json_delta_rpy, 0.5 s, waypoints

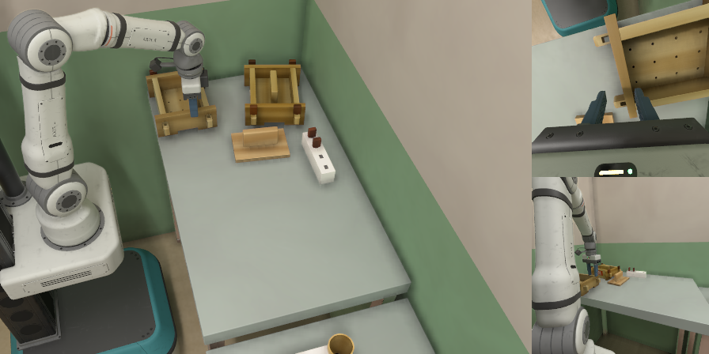R 442 166 100, 0 0 -100, 18 98 0, 44. Base. Camera 250 -961 1152, 22 60 -77, 95 -31 3

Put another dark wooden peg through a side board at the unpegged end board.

{"arm": {"position": {"x": 118.0, "y": -80.3, "z": 3.4}, "rotation": {"roll": 0.0, "pitch": -0.1, "yaw": -33.5}}, "base": {"forward": -0.1, "left": 0.0, "turn_left": 0.0}}
